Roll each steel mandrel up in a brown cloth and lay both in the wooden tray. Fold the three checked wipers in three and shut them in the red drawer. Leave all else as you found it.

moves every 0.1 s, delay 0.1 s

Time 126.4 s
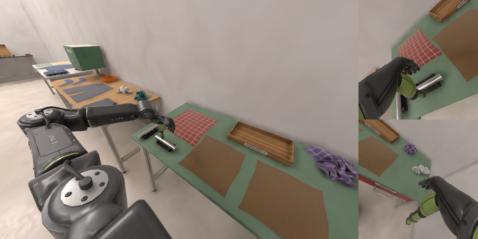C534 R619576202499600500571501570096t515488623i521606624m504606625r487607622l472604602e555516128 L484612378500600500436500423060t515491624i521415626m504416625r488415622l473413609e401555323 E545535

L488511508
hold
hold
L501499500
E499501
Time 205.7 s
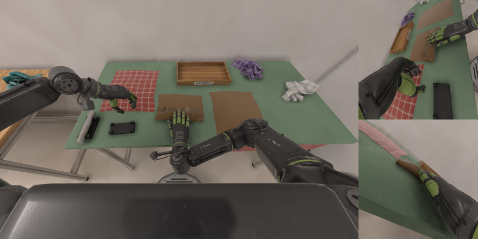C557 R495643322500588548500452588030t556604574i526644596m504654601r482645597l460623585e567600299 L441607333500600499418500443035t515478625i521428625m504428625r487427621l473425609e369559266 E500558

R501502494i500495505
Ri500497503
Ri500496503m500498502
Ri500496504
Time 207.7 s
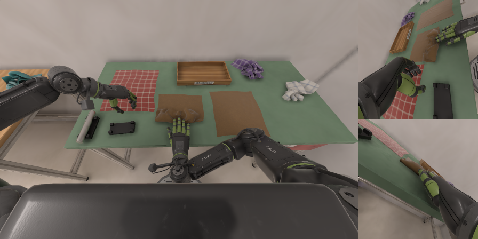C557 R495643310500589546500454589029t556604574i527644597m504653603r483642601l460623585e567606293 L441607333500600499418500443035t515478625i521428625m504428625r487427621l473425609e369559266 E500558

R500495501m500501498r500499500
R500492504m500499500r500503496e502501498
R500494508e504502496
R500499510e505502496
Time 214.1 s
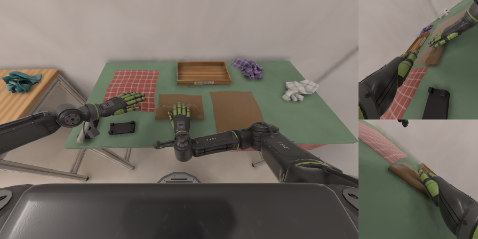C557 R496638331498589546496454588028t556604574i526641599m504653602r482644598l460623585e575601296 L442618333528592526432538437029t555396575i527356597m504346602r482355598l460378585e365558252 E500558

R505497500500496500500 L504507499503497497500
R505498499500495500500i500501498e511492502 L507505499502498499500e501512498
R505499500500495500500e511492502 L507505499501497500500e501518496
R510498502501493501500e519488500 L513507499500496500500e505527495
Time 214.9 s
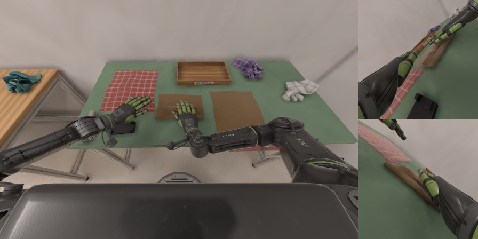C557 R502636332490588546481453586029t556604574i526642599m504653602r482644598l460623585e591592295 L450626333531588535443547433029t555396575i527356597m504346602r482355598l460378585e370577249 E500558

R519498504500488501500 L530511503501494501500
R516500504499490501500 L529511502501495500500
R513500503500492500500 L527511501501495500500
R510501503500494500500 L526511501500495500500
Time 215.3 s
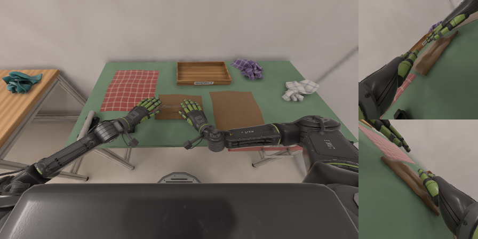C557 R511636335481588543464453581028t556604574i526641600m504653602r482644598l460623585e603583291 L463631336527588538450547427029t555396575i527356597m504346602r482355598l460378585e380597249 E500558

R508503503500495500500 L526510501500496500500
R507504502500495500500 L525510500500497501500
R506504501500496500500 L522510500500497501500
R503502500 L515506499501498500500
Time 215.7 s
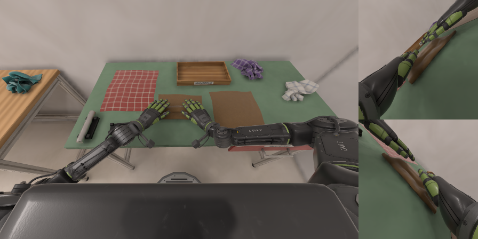C557 R514638336478589541458454578028t556604574i526641600m504653602r482644598l460623585e608580288 L473636336525589539454546424029t555396575i527356597m504346602r482355598l460378585e393611249 E500558

R501501500500499500500
hold
R500499499 L499499500
hold
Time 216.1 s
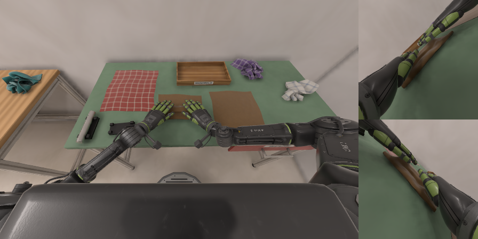C557 R515639336477589540455454576028t556604574i526641600m504653602r482644598l460623585e608579287 L478638336523588540456547424029t555396575i527356597m504346602r482355598l460378585e398614248 E500558

Le493495508
Le485487516
Le482481521
Le483479522
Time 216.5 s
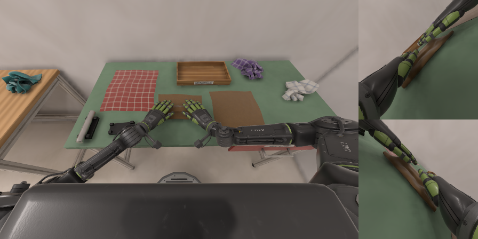C557 R515638336477589540455454577028t556604574i526641600m504653602r482644598l460623585e608579287 L478638337523588541456547424029t555396575i527356597m504346602r482355598l460378585e395612252 E500558

Le485479523
Le487479523
Le489479522
L499499499e490478522
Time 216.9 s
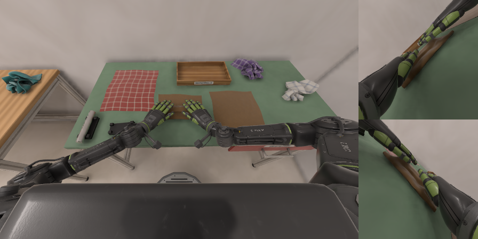C557 R515639336477589540455454577028t556604574i526641600m504653602r482644598l460623585e609579287 L478638337523588541456547424029t555396575i527356597m504346602r482355598l460378585e388603261 E500558

L499499499499499500500e492478522
Le494479522
L500499499500500500500e496478522
Le497478522
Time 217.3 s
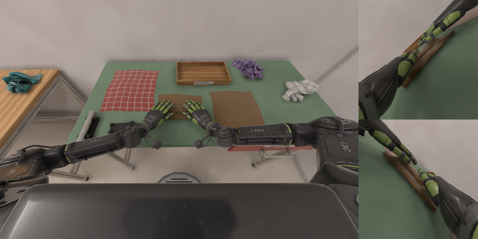C557 R515639336477589540455454577028t556604574i526641600m504653602r482644598l460623585e609579287 L478638336523589540456547423029t555396575i527356597m504346602r482355598l460378585e385594271 E500558

Le499478522
Le500478522
Le501483516
L500499500
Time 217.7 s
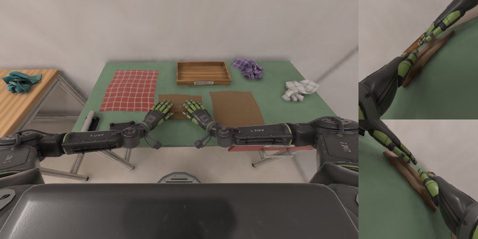C557 R515639336477589540455454577028t556604574i526641600m504653602r482644598l460623585e609579287 L478638336523588541456547423029t555396575i527356597m504346602r482355598l460378585e384584280 E500558

hold
hold
hold
R500502498 L500502497
R500505497 L500505496
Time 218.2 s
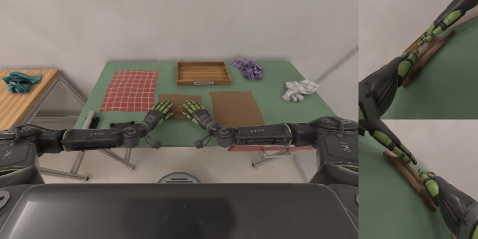C557 R515639336477589540455454577028t556604574i526641600m504653602r482644598l460623585e609579287 L478638337523589540456547423029t555396575i527356597m504346602r482355598l460378585e384582282 E500558

R500507496 L500507496
R500507496 L501507496
R500507496 L501507496
R500507497e498503501 L500507496
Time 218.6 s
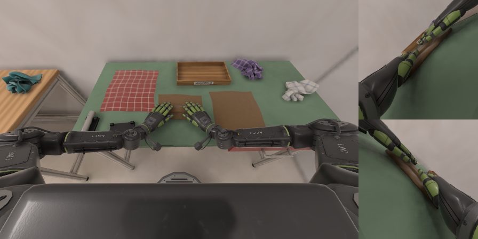C557 R515641335477589540455454577028t556604574i526641600m504653602r482644598l460623585e608581286 L478641335523589540456547423029t555396575i527356597m504346602r482355598l460378585e385584281 E500558

Ri501502497e498501502
Ri501500499
Ri502500499 Li500502502
Ri501496503
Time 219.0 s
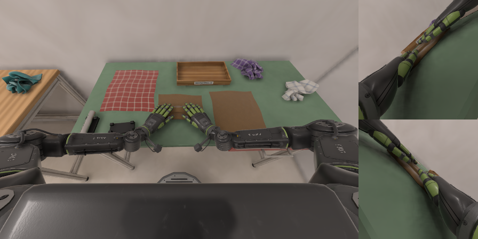C557 R515643335476588541456453576030t556604574i526644596m504653602r482644598l460623585e608582286 L478643335524588541456547424031t555396575i527354594m504346602r482355598l460378585e385586280 E500558

Ri502500499 L500501499i499503504
Ri501500498 Li499505505
R500502498i502502496 Li499506506
Ri501498500 Li500506506
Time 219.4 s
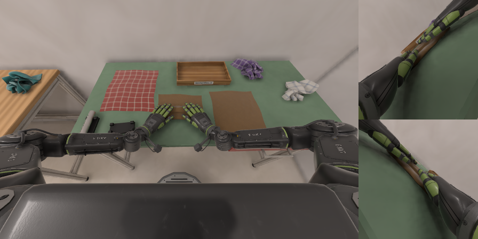C557 R515643335476588541456452576030t556604574i527644596m504653602r482644598l460623585e608582286 L478643335524588541456547424031t555396575i527354593m504346602r482355598l460378585e385586280 E500558

Ri501501496 Li500506507
Ri501500496
Ri500500498 Li499506507
R500499500500500500500i500502497 Li499505506
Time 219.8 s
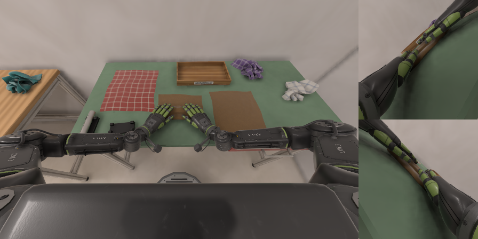C557 R515644334477588540456453577030t556604574i528645592m504654602r482644598l460623585e608582286 L478643335524588541456548424030t555396575i527355594m504346602r482355598l460378585e385586280 E500558

Ri499499504 Li499505506
Ri499498506 Li499506507
Ri499497506
Ri499497504 Li499507508
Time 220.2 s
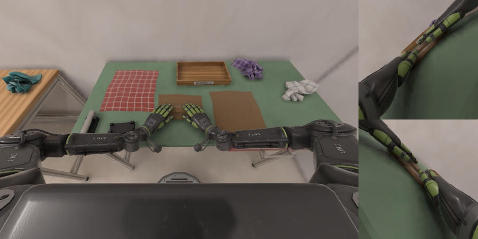C557 R515644334476588540456453577031t556604574i527646593m504654602r482644598l460623585e608582286 L478643335524588541456548424030t555396575i527355595m504346602r482355598l460378585e385586280 E500558

Ri500497504 Li499507508
Ri500497504
Ri500496504 Li499508508
Li499508508
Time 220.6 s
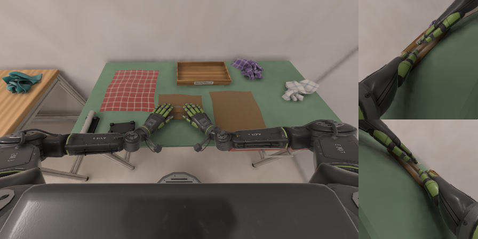C557 R515644335476588541456453576031t556604574i527646595m504654602r482644598l460623585e608582286 L478643335524588541456548424030t555396575i527355596m504346602r482355598l460378585e385586280 E500558

Ri500496504 Li499508508
Ri500496504 Li499507508
hold
Ri500496505 Li499508508
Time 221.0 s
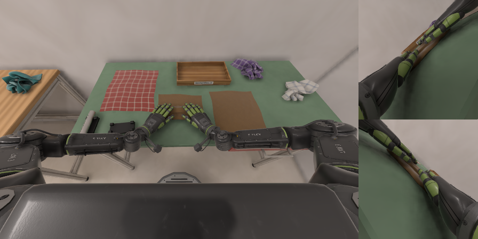C557 R515643335476588541456453576030t556604574i527644595m504654602r482644598l460623585e608582286 L478643335524588542456548424030t555396575i527356596m504346602r482355598l460378585e385586280 E500558

hold
Li499508508
Ri500495505
hold
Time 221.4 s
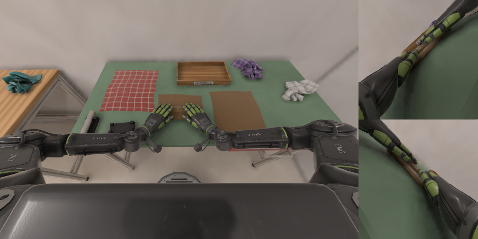C557 R515643335476588541456453576030t556604574i527644596m504654602r482644598l460623585e608582286 L478642335524588542456548424029t555396575i527356596m504346602r482355598l460378585e385586280 E500558

Ri500495506 Li498508509
Ri500495506
Ri501495506
Li498507508
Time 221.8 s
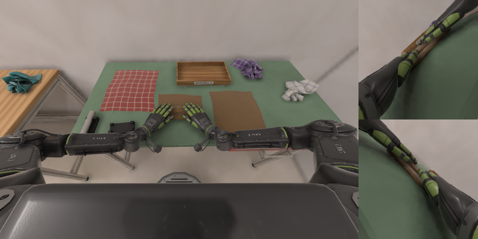C557 R515643335476588541456452576030t556604574i526644596m504654602r482644598l460623585e608582286 L478642335524588542456548424030t555396575i527356597m504346602r482355598l460378585e385586280 E500558

hold
Ri501494506 Li498507507
R500501498i501495505 Li498508509
Ri501494506 Li498508508
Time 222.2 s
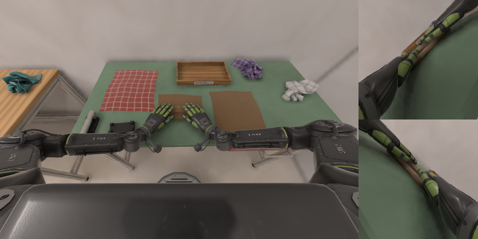C557 R515643335476588541456452576030t556604574i526644596m504654602r482644598l460623585e608582286 L478642335524588542456548424030t555396575i527356597m504346602r482355598l460378585e385586280 E500558

Li499507507
Li499507507
Li499507506
Ri502495505 Li499506506
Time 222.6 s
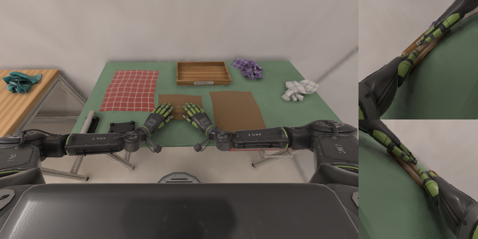C557 R515643335476588541456452576029t556604574i526643597m504654602r482644598l460623585e608582286 L479642335525587542456549425029t555396575i527357598m504346602r482355598l460378585e385586280 E500558

Li499506505
Li499506504
Li499505503
Li498505503
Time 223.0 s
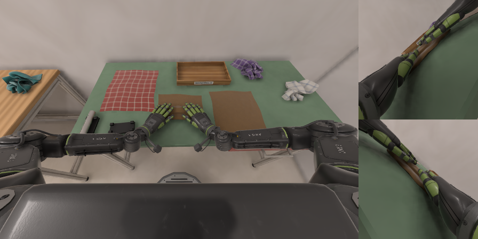C557 R515643335476588541456452576029t556604574i527643597m504654602r482644598l460623585e608582286 L478642335525587542456549425029t555396575i527357598m504346602r482355598l460378585e385586280 E500558

R500502497i500495506 L498503497i498506505
R500502492i500494506 L499502492i499503503
R500501489i500495506 L499502489i499503503
R500501488 L499502488
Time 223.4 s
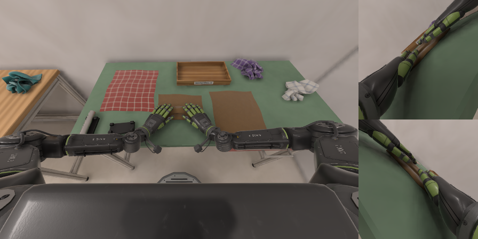C557 R515643333476588541456452576029t556604574i527644597m504654602r482644598l460623585e608583286 L478643333524588541456548424030t555396575i526356594m504346602r482355598l460378585e385586279 E500558

R500502488 L499501489i499507508
R500501489 L499501489i499507508e499499499
R500501489 L499501489i499506507m501502502
R500501489i499498502 L500501489
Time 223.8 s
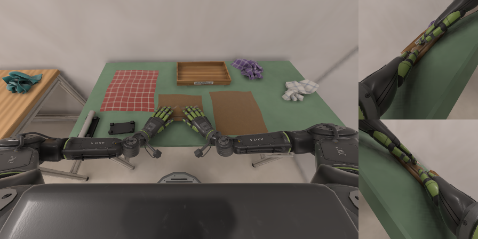C557 R515643329476588541456452576029t556604574i528641599m504654602r482645598l460623585e609584284 L478643329524588541456548424029t555396575i526358597m504345600r482355597l460378585e384586278 E500558

R500500489i499501499 L500502489i500501502
R500500489i499504496m501498502e501500499 L500501488i501497498m501504504r501502502
R500500489i500504495m501497503 L500501488i501495496m501504505r501503503
R500500489 L500502488i501496495m501504505
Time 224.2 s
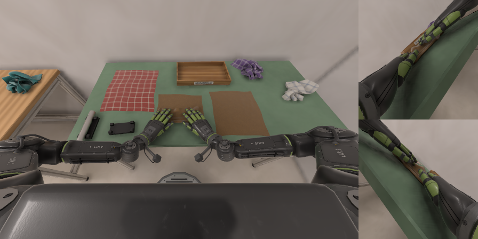C557 R515643325476588541456453576028t556604574i527640601m504655600r482646596l460623585e609584282 L478643325524588541456548424028t555396575i526362602m504344599r482353595l460378585e383587276 E500558

R500501491r500498502 L500502491i500498497m500504506r500504504
Rm500498503 Lm500505506
Rr500498503 Li500499499r500504505
Lm500504504
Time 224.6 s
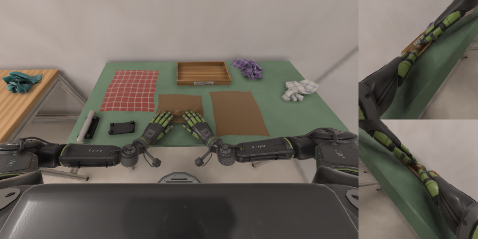C557 R515643321476588541456453576029t556604574i527643597m505654602r482646596l460623585e610585282 L478643321524588542456548424029t555396575i526357597m505346601r483354596l460378585e383588275 E500558

Rm500498502 Lm499504504
R500500498 L499502498
R500500494r500497503 L499502494r500504504
R501500491 L499501491
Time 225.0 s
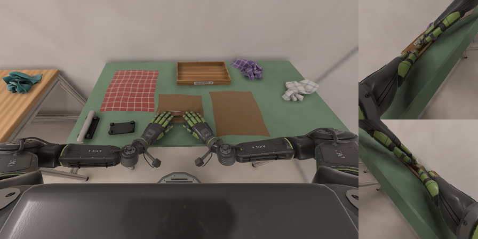C557 R515643321476588541456453576029t556604574i527643597m505653602r482646597l460623585e610585281 L478643321524588542456548424029t555396575i527357597m505347602r483355597l460378585e383588275 E500558

R500500490m500500499 L500500490
R500499490m500501499r500501499 L500499489m500498498r499499499
R500499489m500502498r500502498 L500499488m500497497r500497497
R500499489e500501500 L500499489m500497497
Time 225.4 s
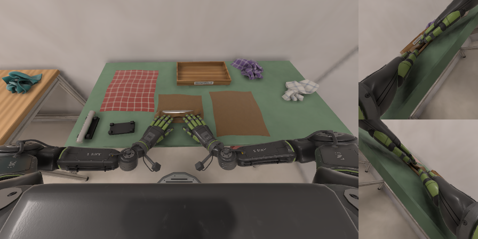C557 R515644316476588540456453577029t556604574i527643597m505652603r482643599l460623585e610586279 L478644317523588541456547423028t555396575i527357597m504350605r483358600l460378585e382589273 E500558

R499499489 L500498490e499500499
R499499490 L500499490e500500499
R500500490 L500499490e500501497
R500500489 L501499489e500502496
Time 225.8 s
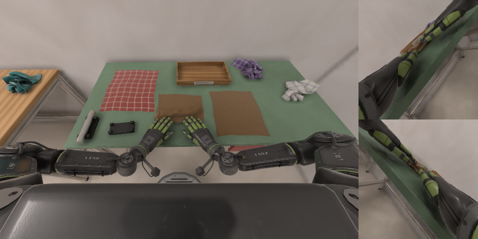C557 R515643313476588540456453577029t556604574i527643597m505654602r482645598l460623585e610587279 L478643313523588540456547423029t555396575i527357597m504347602r483355598l460378585e382589272 E500558

R500499489 L501499489e499502496
R500499491 L500499491e499502497
hold
hold
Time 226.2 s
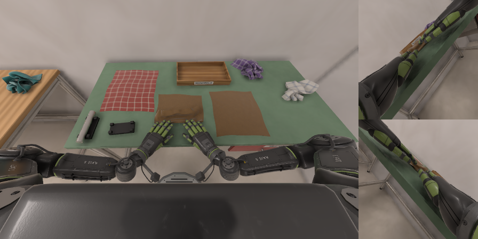C557 R515643308476588540456453577029t556604574i527643597m505654602r482645598l460623585e611588278 L478643308523588540456547423029t555396575i527357597m504347602r483355598l460378585e382590270 E500558

hold
hold
hold
R500500500
L500500500
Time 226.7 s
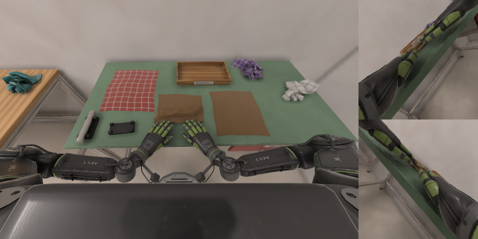C557 R515643308476588540456453577029t556604574i527643597m505654602r482645598l460623585e611588277 L478643308523588540456547423029t555396575i527357597m504347602r483355598l460378585e382590270 E500558

hold
hold
hold
E493500
E471500
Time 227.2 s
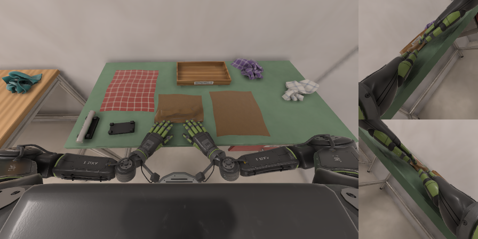C557 R515644308476588540456453577029t556604574i527643597m505654602r482645598l460623585e611588278 L478643308523588540456547423029t555396575i527357597m504347602r483355598l460378585e382590270 E500558

E439500
E410500
E397500
E405500
